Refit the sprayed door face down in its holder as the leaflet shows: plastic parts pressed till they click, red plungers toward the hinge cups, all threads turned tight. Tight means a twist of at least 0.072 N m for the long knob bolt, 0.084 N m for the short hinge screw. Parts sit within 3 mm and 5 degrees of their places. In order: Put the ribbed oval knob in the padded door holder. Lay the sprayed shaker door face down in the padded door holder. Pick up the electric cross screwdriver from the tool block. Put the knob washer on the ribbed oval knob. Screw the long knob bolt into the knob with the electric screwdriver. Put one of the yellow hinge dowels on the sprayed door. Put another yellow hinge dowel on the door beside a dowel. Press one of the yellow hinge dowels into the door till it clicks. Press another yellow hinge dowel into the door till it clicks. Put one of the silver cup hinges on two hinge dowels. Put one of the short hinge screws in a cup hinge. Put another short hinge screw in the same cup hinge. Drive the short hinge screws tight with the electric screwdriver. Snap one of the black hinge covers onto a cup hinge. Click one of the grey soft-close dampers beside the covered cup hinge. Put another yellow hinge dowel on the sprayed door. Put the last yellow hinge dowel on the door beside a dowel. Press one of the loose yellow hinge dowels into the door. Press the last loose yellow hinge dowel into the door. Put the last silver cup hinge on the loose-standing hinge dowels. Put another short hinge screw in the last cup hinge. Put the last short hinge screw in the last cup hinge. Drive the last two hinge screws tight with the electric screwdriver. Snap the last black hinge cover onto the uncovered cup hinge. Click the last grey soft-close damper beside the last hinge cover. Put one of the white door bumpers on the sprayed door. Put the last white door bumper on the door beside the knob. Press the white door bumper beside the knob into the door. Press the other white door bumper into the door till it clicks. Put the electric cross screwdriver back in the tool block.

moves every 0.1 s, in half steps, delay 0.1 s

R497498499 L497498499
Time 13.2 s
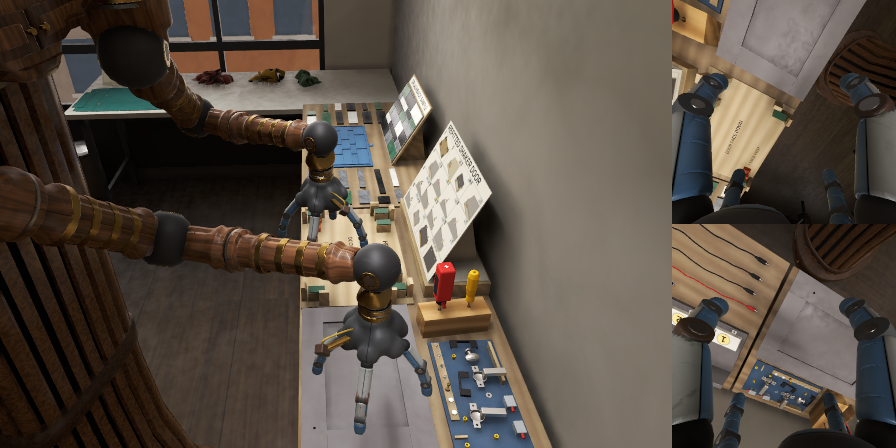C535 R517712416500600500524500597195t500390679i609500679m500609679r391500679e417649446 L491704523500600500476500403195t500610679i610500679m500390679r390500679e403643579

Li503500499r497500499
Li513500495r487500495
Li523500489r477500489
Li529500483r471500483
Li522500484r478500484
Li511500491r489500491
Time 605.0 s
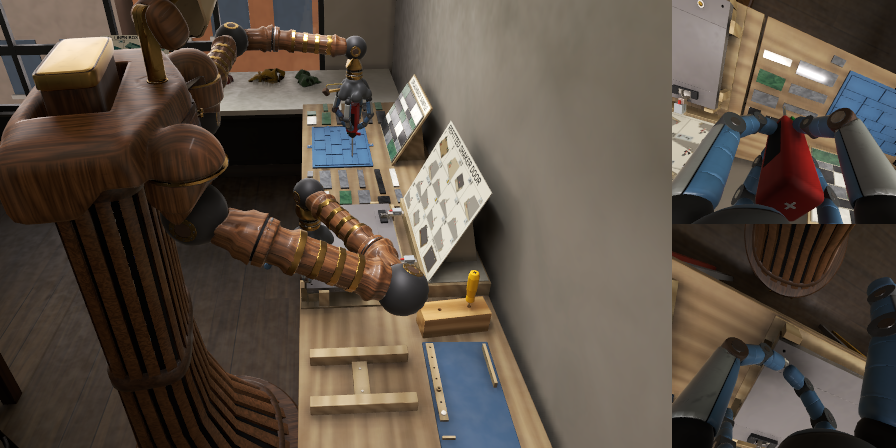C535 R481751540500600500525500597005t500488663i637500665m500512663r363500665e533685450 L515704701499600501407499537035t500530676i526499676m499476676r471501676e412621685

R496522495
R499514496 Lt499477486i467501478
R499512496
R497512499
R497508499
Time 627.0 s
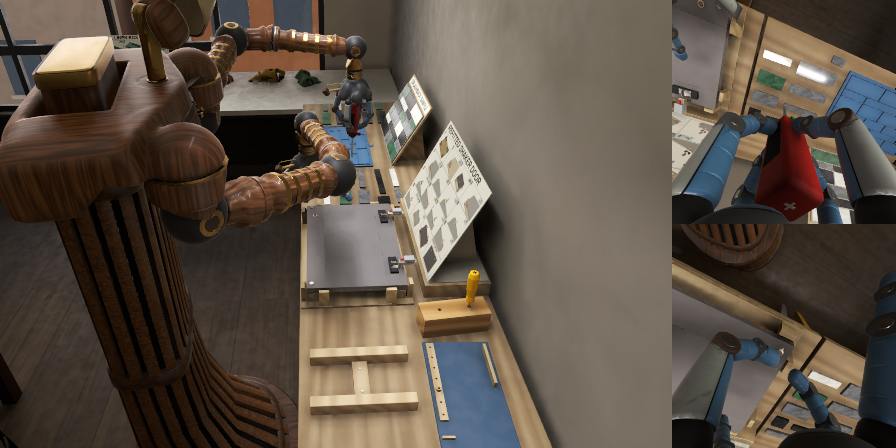C535 R475747644500600500525500597024t500478663i646500658m500522663r354500658e498668542 L515703701499600501407499537035t500530676i526499676m499475676r471501676e412621685

hold
hold
hold
R504498499
R508498499
hold
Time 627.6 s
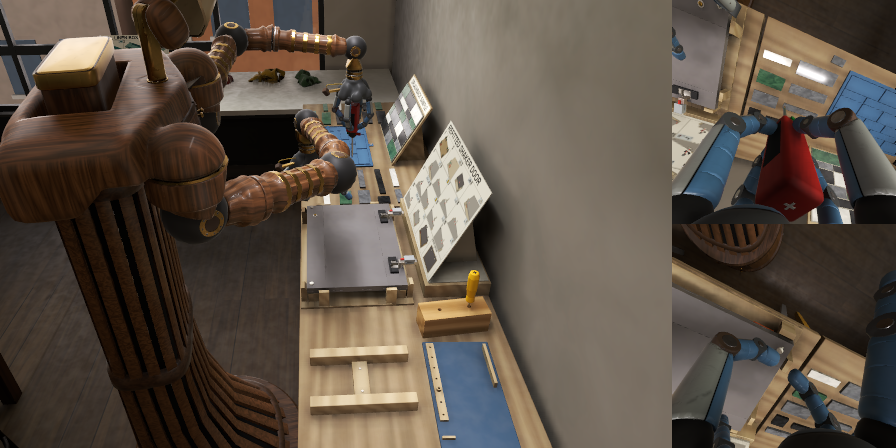C535 R475746644500600500525500597024t500478663i646500658m500522663r354500658e498667542 L515703701499600501407499537035t500530676i526499676m499475676r471501676e412621684

hold
hold
Rt500496503i498500501m500504503r502500501
Rt500477514i490500508m500522514r510500508
Rt500446520i478500515m500554521r522500515
Rt500432513i471500517m500574512r529500517
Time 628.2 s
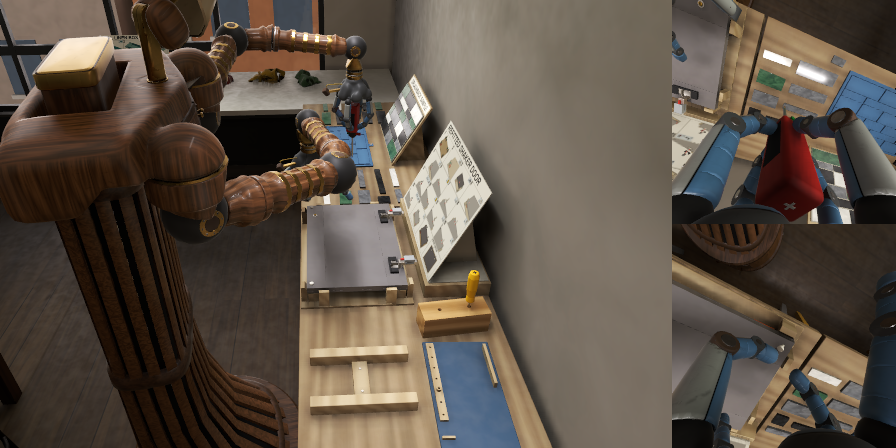C535 R476746644500600500525500597039t500470669i642500661m500529668r358500660e498667542 L515703701499600501407499537035t500530676i526499676m499475676r471501676e412621684

Rt500441500i475500513m500557501r526500513
Rt500466495m500536495
Rt500485496m500516496
Rr502500501
hold
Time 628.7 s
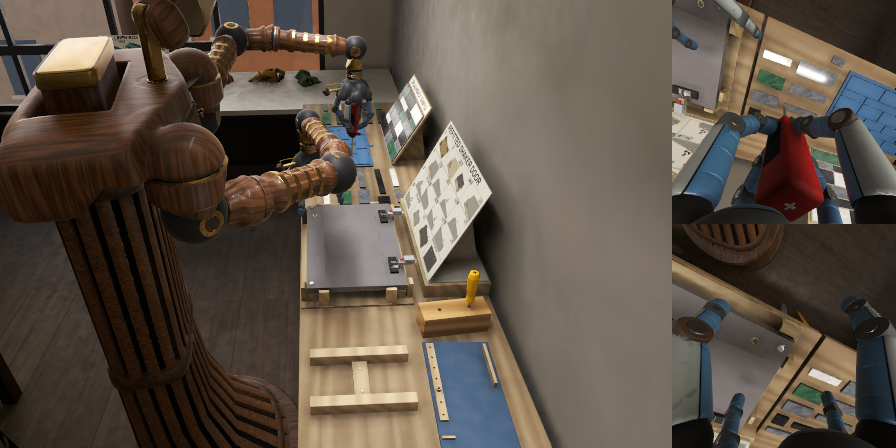C535 R476746644500600500525500597195t500391679i611500679m500607680r390500678e498667542 L515704701499600501407499537035t500530676i526499676m499475676r471501676e412621684

Rt500511500i493500500m500495500r506500500
Rt500514500i488500500m500489500r512500500
R499498496500498500500t500511500i489500500m500488500r511500500
Rt500506500i489500500m500489500r511500500
R497498497500498500500t500504500i489500500m500489500r511500500
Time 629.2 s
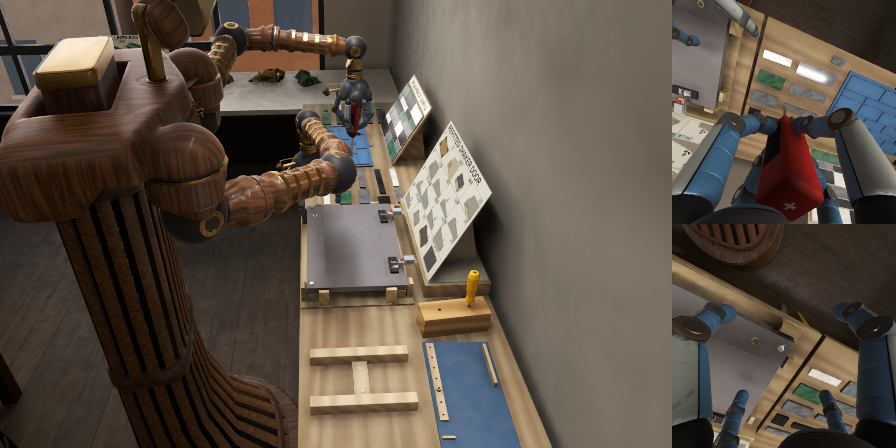C535 R476746644500600500525500597175t500403679i599500679m500598679r402500679e498667542 L515704701499600501407499537035t500530676i526499676m499475676r471501676e412621684

R497498497500496500500t500504500i489500500m500489500r511500500
Rt500506500i489500500m500489500r511500500
R499498498500498500500t500507500i489500500m500489500r511500500 Lt499479489r534500478
R499498498500496500500t500508500i489500500m500489500r511500500
R499498496t500508500i489500500m500489500r511500500
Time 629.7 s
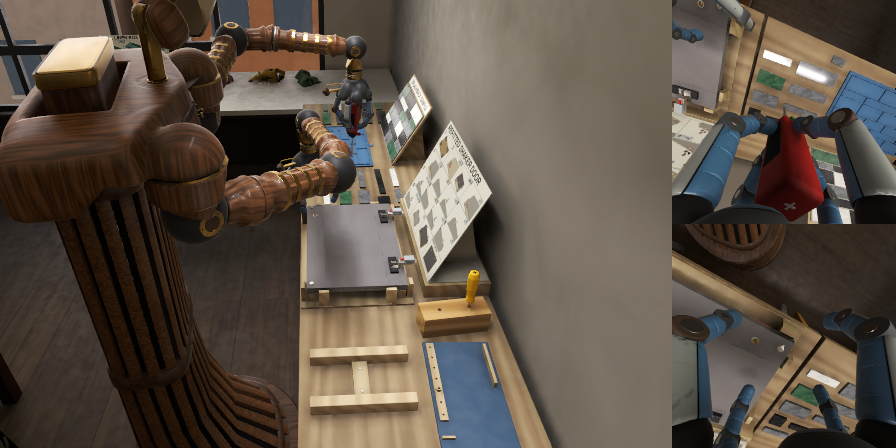C535 R476746644499600500522501598149t500412679i582500679m500581679r418500679e498667542 L515703701499600501407499537035t500530676i526499676m499476676r471501676e412621684

R499500496502496499500t500509500i489500500m500488500r512500500
Rt500509500i488500500m500488500r512500500
R499498496500496500500t500509500i488500500m500488500r512500500
R497498497500496500500t500509500i488500500m500488500r512500500
R497498497500496500500t500511500i488500500m500488500r512500500
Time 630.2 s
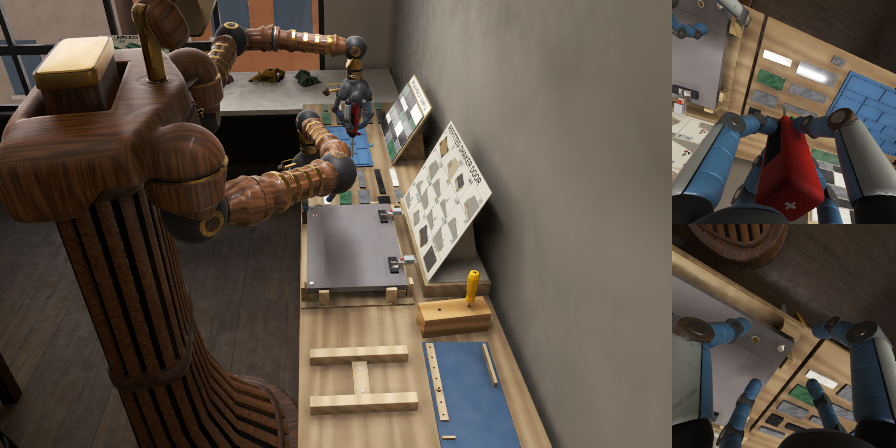C535 R476747644499600500518500598117t500426679i564500679m500563679r436500679e498667542 L515703701499600501407499537035t500531676i526499676m499476676r471501676e412621684

R499500496500496500500t500512500i487500500m500487500r513500500
R499498496500496500500t500512500i487500500m500487500r513500500
R499498496500494500500t500512500i487500500m500487500r513500500
R497498497500494500500t500513500i487500500m500487500r513500500
R497500497499496498500t500513500i486500500m500487500r513500500
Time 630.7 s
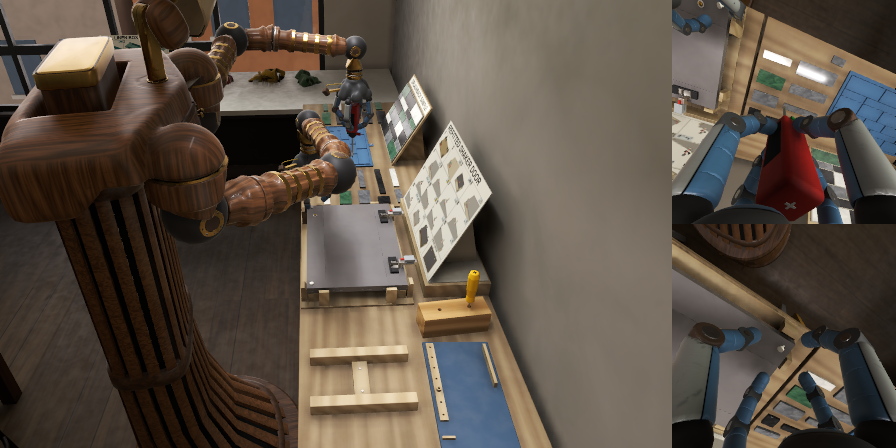C535 R476747644499600500514500599079t500445679i545500679m500544679r456500679e498667542 L515704701499600501407499537035t500531676i526499676m499476676r471501676e412621684

R499500498501496497500t500513499i486500499m500487499r513500499
R499498498502494499500t500513499i493500499m500494499r507500499
R499498496500494500500t500512500i494500500m500494500r506500500
R499500496500494500500t500511500i496500500m500496500r504500500
R497500497500494500500t500502499i493500498m500494498r506500498
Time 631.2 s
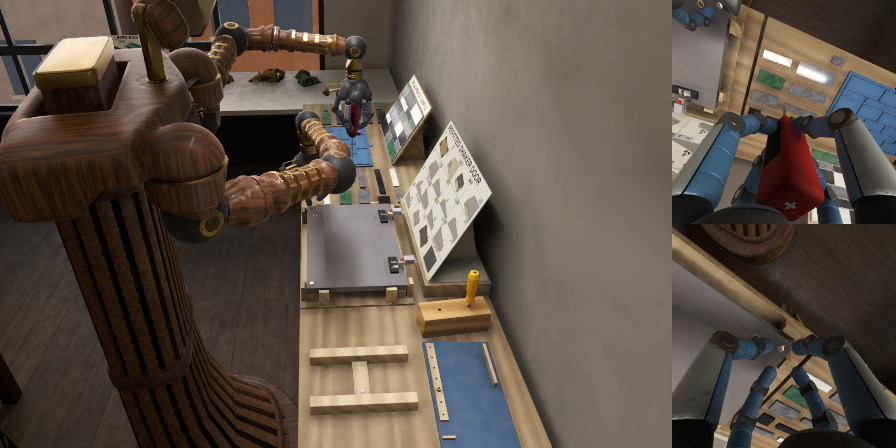C535 R476747644500600500509500600043t500466679i529500679m500529679r471500679e498667542 L515704701499600501407499537035t500531676i526499676m499476676r471501676e412621684

R497500497500494500500t500510495i481500491m500481491r519500491
R499498496500494500500t500501500i499500500m500499500r501500500
R499498496500494500500t500507498i492500496m500492496r508500496
R499498496500494500500t500513494i484500491m500485491r515500491
R497500497500494500500t500499502i507500503m500507503r493500503
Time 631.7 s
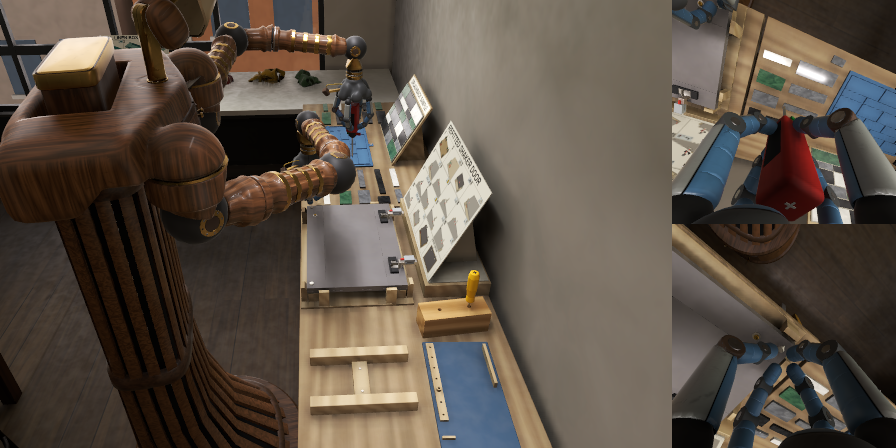C535 R476748644500600499503501600024t500475677i518500676m500519676r481500676e498667542 L515704701499600501407499537035t500531676i526499676m499476676r471501676e412621684

R497500497500494500500
hold
R499498496502496499500
R499498496502494499500m500502501r498500501
R499500496500494500500
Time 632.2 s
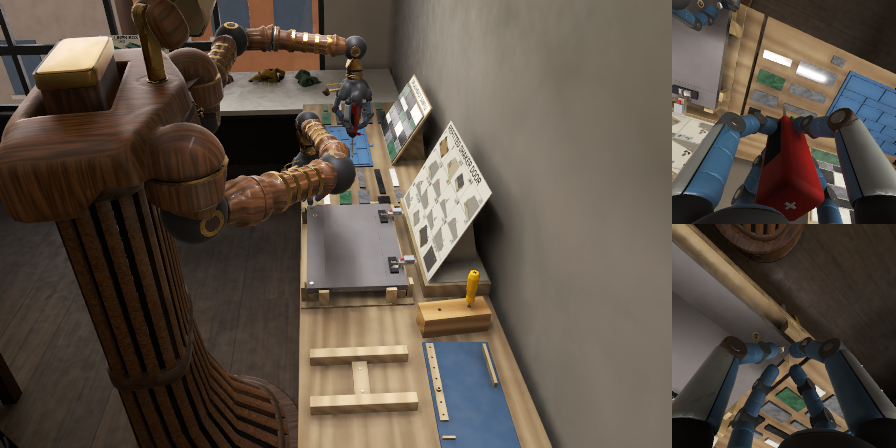C535 R476748644500600500498500600031t500475679i525500678m500525678r475500678e498667542 L515704701499600501407499537035t500531676i526499676m499476676r471501676e412621684

R499500496500496500500
R499498496500496500500
R499498496500496500500
R497498499500496500500
R497500499500496500500
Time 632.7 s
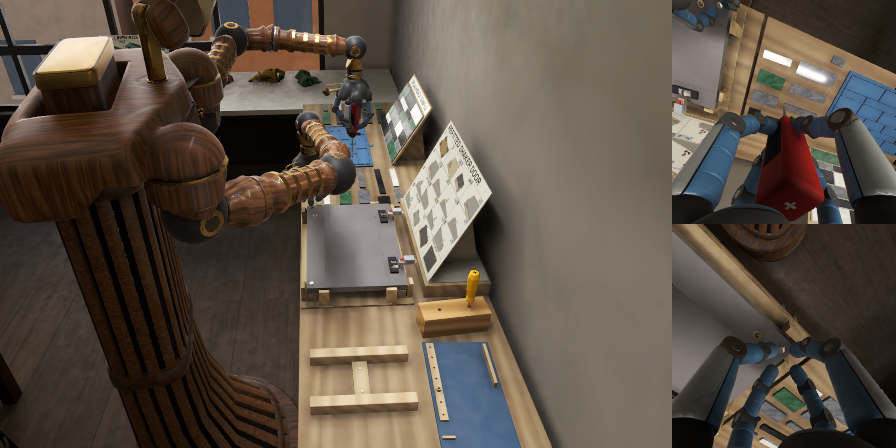C535 R476748644500600500494500600032t500474679i525500679m500526679r474500679e498668542 L515704701499600501407499537035t500531676i526499676m499476676r471501676e412621684

hold
R499498496500498500500
R499498496500496500500
R499498496502496499500
hold
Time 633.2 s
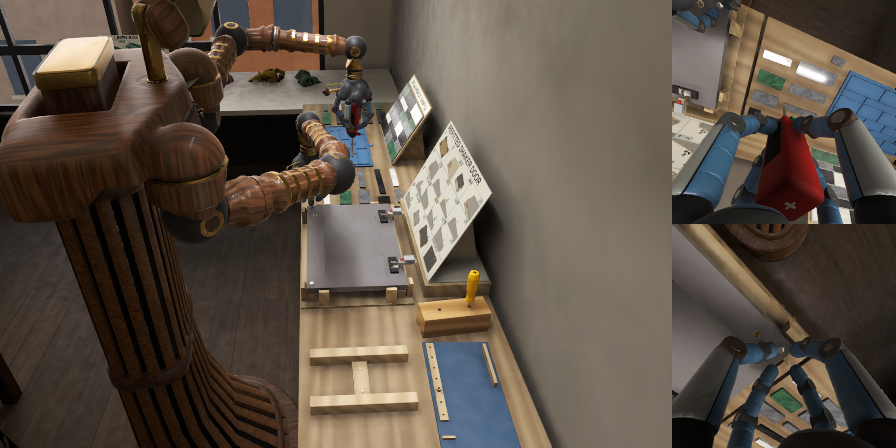C535 R476749645500600499490501600032t500474679i525500679m500526679r474500679e498668542 L515704701499600501407499537035t500531676i526499676m499476676r471501676e412621684

R499498496500498500500 Lt499478488
hold
R497498497500498500500e493492509
hold
R499498496500498500500
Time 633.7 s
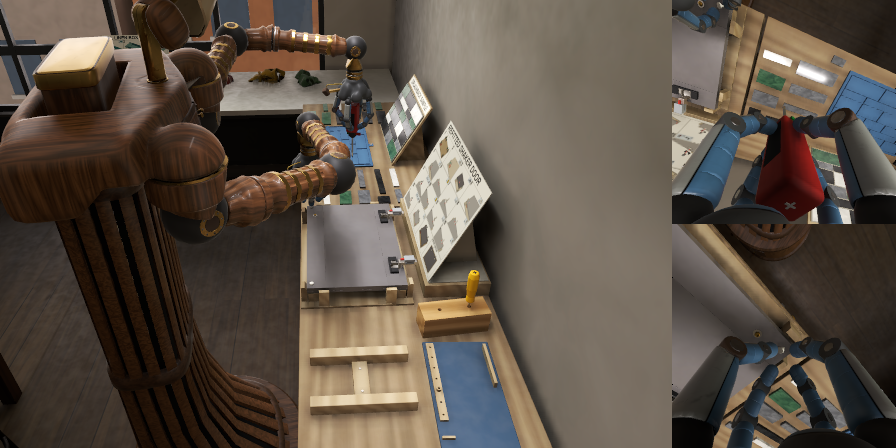C535 R476749644500600500488500599032t500474679i525500679m500526679r474500679e498667542 L515704701499600501407499537035t500530676i526499676m499476676r471501676e412621684

R499498496500498500500
R499498496500498500500
hold
R497498497500498500500
hold
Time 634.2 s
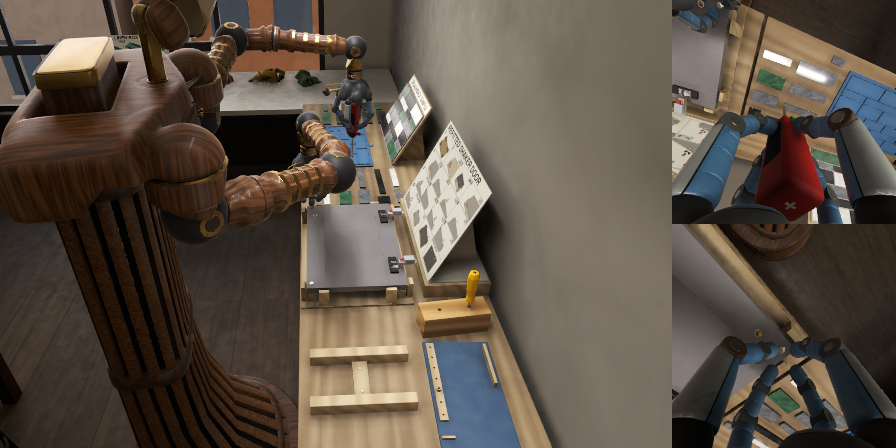C535 R476749644500600499487500599032t500474679i525500679m500526679r474500679e498667542 L515703701499600501407499537035t500530676i526499676m499476676r471501676e412621684

hold
hold
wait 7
R498510494
R497520492
R498520494
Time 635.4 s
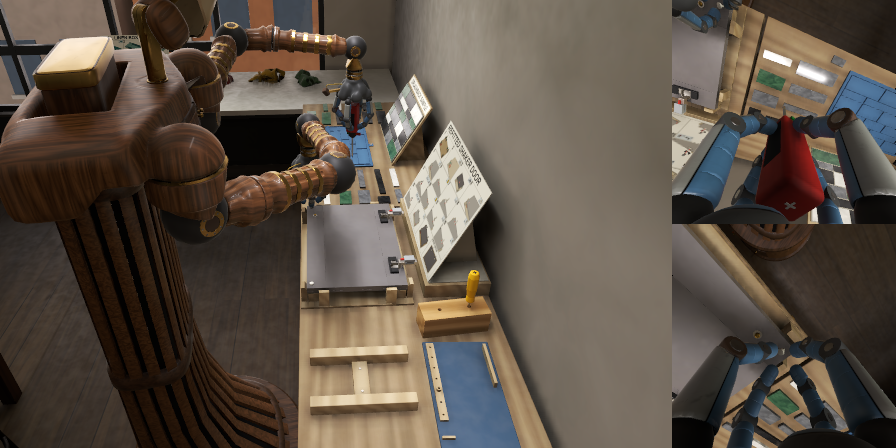C535 R476751644500600499486501599032t500474679i525500679m500526679r474500679e498667542 L515703701499600501407499537035t500530676i526499676m499476676r471501676e412621684

R499512496
R499510496
R499510496
hold
R499500496
